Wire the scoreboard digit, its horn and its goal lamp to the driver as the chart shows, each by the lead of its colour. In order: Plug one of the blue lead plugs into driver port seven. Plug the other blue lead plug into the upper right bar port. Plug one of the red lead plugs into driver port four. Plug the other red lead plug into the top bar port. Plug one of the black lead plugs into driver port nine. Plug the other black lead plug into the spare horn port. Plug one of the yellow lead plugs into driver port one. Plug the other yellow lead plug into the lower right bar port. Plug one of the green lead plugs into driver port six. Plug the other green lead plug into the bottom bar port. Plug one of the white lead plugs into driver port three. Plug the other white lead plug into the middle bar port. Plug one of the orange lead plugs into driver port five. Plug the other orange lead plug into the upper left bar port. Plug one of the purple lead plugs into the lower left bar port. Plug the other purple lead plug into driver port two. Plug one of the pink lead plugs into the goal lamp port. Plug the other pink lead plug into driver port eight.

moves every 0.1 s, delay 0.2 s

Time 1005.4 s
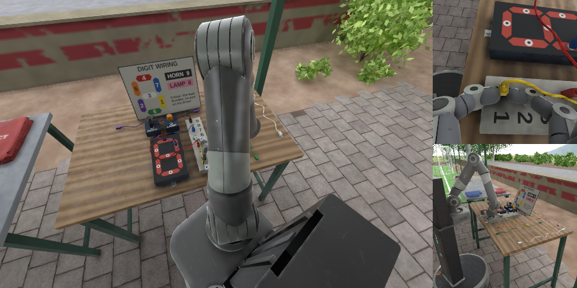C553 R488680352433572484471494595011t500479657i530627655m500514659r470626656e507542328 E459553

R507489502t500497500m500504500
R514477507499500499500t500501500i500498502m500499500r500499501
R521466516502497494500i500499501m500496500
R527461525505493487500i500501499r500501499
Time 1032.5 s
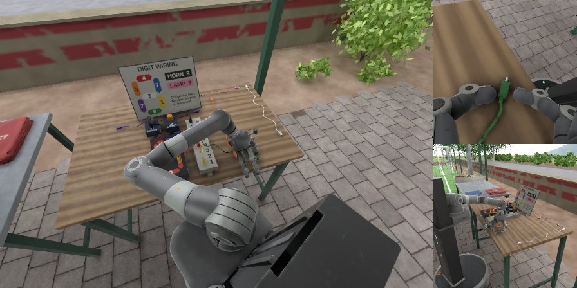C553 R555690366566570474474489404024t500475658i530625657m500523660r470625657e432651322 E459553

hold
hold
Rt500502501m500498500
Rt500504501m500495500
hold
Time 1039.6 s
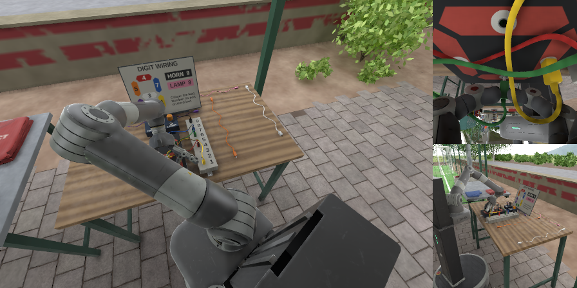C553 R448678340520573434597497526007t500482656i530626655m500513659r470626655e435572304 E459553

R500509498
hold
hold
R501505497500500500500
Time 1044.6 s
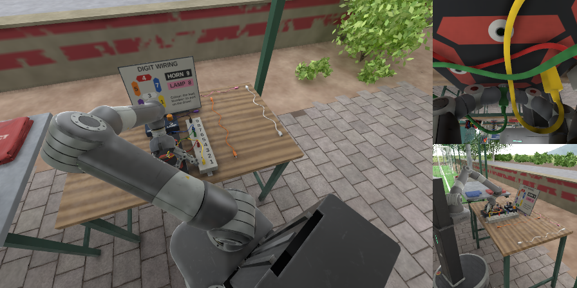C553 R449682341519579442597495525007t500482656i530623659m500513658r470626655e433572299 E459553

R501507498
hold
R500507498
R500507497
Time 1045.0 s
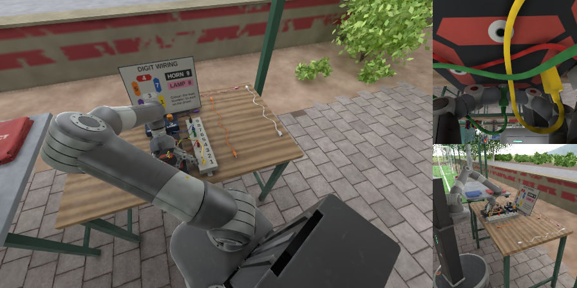C553 R449682341519579442597495525007t500482656i530623658m500513658r470626655e433573299 E459553

hold
R501507497
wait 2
R501502499
R500498500
R500491499i500504496
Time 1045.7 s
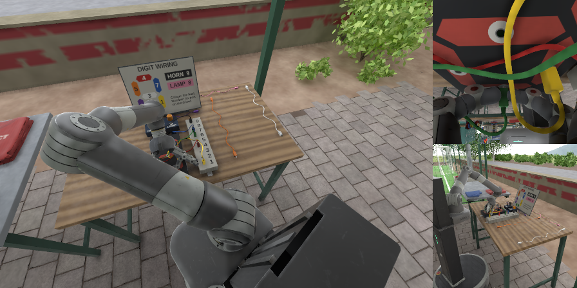C553 R449682341519579442597495525007t500482656i530623659m500513658r470626655e433572299 E459553

R500484498i500507493e505490497
R500482499i500505495
R501484500i500503497
R500489500i500501499
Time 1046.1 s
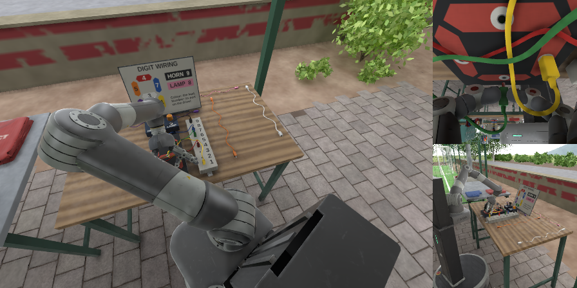C553 R449676341518579441597496525007t500482657i530625657m500513659r470626655e435569298 E459553

R500495500
R500498500
R500498500
hold
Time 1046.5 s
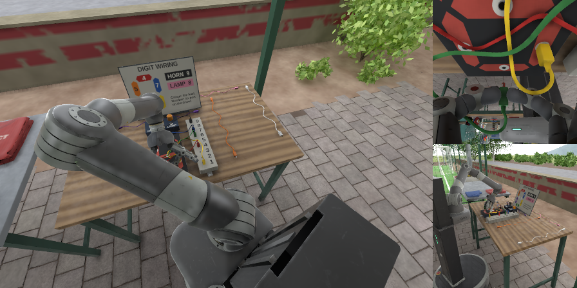C553 R449673340518579441597496525007t500482657i530624657m500513659r470626655e437567297 E459553

hold
hold
R501505500
R501510500
R500512500
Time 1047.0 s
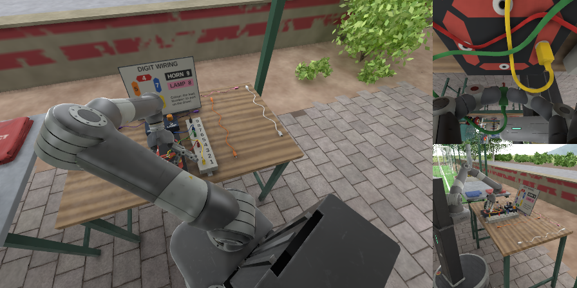C553 R449673340518578441597496525007t500482657i530624657m500513659r470626655e436567298 E460553

R500512500501500500500
R500510500
R500508500
R500506501
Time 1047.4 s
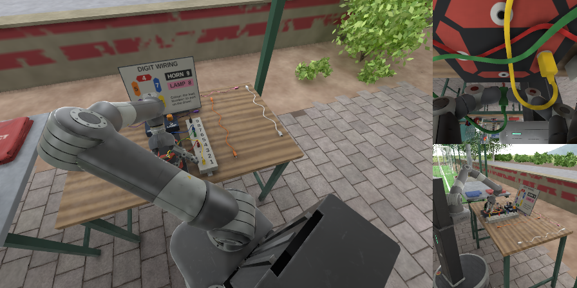C553 R449678340518579441597496525007t500482657i530624657m500513659r470626655e434570298 E459553

R500505500
R500504500
R500505499
R500506499
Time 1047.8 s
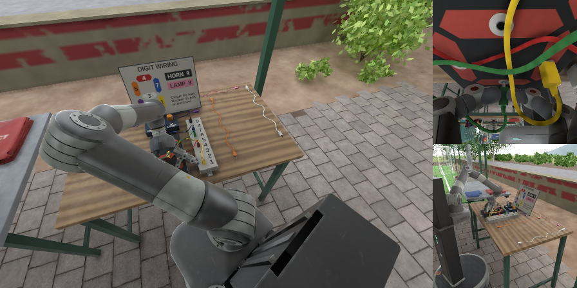C553 R449680341518579441597496525007t500482657i530624657m500513659r470626655e434572299 E459553

R501506499
hold
Ri500506494
hold
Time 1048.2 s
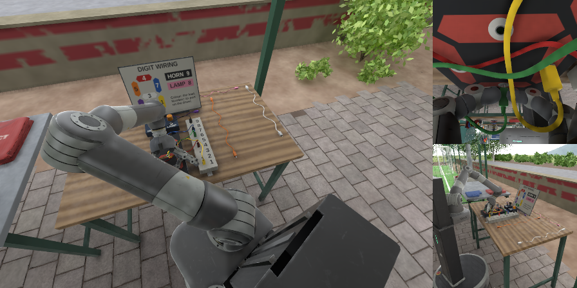C553 R449681341518579442597496525007t500482657i530624657m500513658r470626655e433572299 E459553

hold
R501504498501499501500
R501504498503499502500
R501504498504500502500
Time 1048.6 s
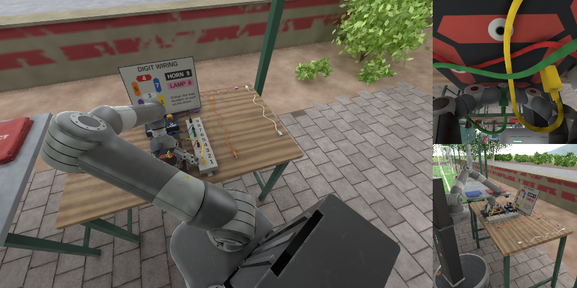C553 R449682341518580442597496525007t500482657i530629653m500513658r470626655e433572298 E459553

R501504498504500501500
Ri500497503
hold
R501504498500500500500
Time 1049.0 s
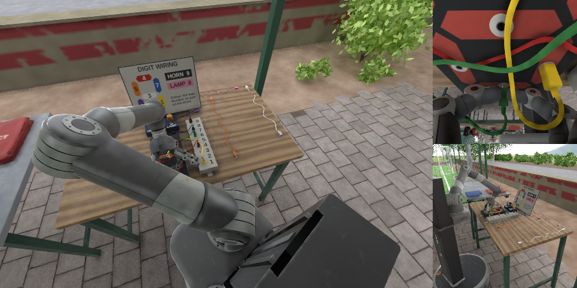C553 R449682341517583447597497525007t500482657i530629653m500513658r470626655e433570295 E459553

Ri500501499
Ri500504496
hold
hold
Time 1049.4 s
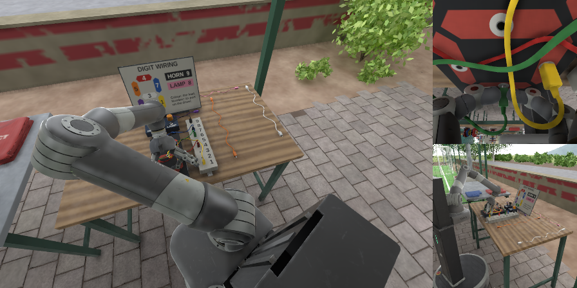C553 R449682341517583447597496525007t500482657i530627655m500513658r470626655e433570295 E459553

R500504499497500499500
R500504499494500498500
R500504499493500498500
R500504500494500498500
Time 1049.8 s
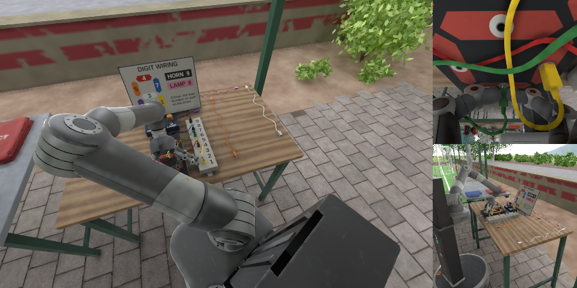C553 R449682341518581444597496525007t500482657i530630651m500513658r470626655e433571298 E459553

R500504499494500498500
R500504499494500498500
R500504499495500498500i500495505
R500504499496500499500i500494506
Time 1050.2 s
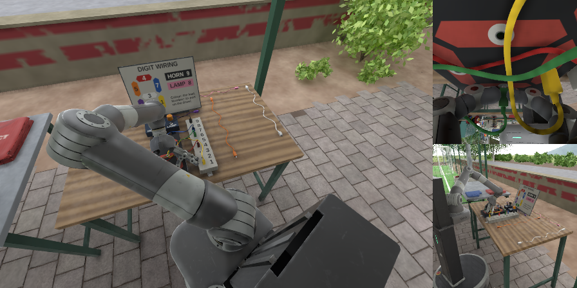C553 R449682341520575437597495525007t500482657i530631651m500513658r470626655e433574303 E459553

R501504499497500500500i500493506
Ri500493506
Ri500492507
Ri500489509
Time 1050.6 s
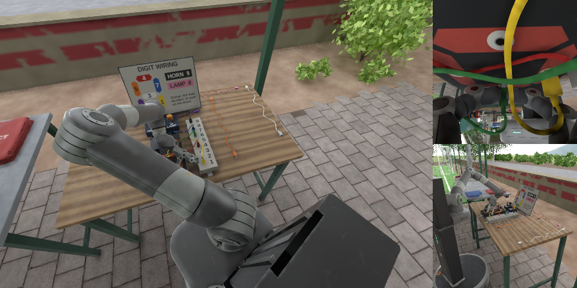C553 R449682341522573435597494525007t500482657i530628653m500513658r470626655e433575305 E459553

Ri500490509
R501504498
R501503498498500502500t500496501i500498502m500506501r500498502
R500502499t500495501i500501500m500509502
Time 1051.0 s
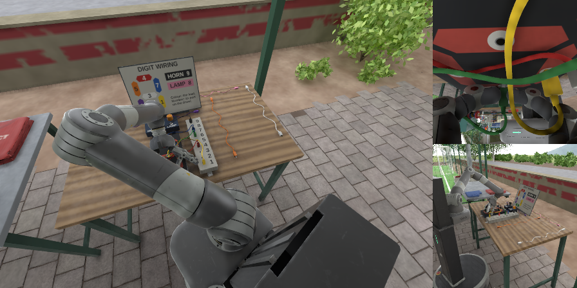C553 R449682341522573435596493525007t500482657i530624657m500513658r470626655e433575305 E459553

R500500501m500510502
Rt500496501m500508502
R501499501t500499501m500505501
R501495499
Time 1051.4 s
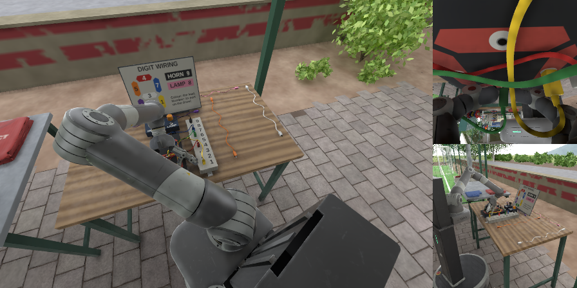C553 R448681341522572435597494525020t500478657i530625657m500522660r470625657e434575305 E460553

R501489498t500501500m500498500
R501486498m500496500
R501486499
R500492499e501497497
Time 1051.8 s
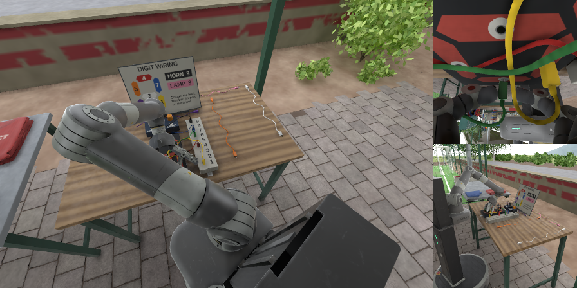C553 R449677341521572434597495525021t500478658i530625657m500522661r470624657e435572305 E459553

hold
hold
hold
hold
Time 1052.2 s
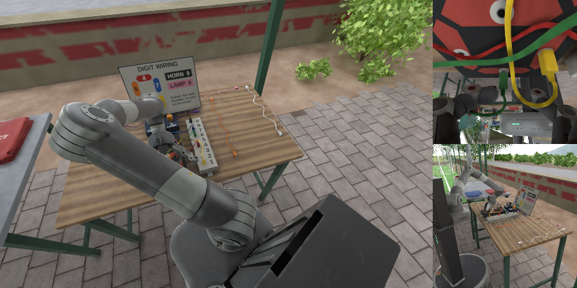C553 R449675340521572434597495525018t500478658i530625657m500520661r470624657e436571304 E460553

Rt500504500m500494499
R499499500
hold
Rt500504500m500495500
Rm500496500
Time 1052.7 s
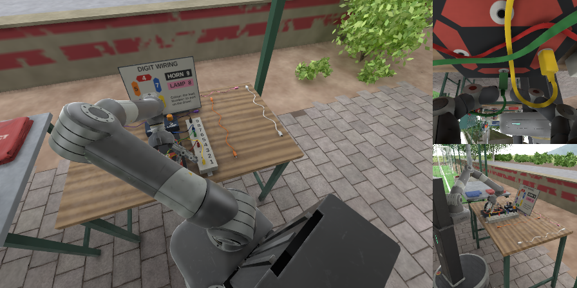C553 R449675340521572434597495526011t500481658i530625657m500515660r470624657e436571304 E459553

Rt500504500m500496500
Rt500500499m500499499
Rt500510494i500496503m500483490r500496504
R500502500t500519487i500493506m500471478r500493506
